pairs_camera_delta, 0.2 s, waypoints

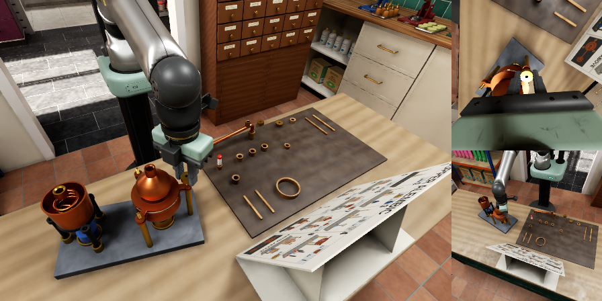R -86 56 545, -4 72 69, 87 36 -33, 24. Base. Camera 588, 4 -72 -69

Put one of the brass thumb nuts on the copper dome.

position x=+0 y=+7 z=+7 rotation rx=+0.1 ry=+0.3 rz=-0.3 grip=-24
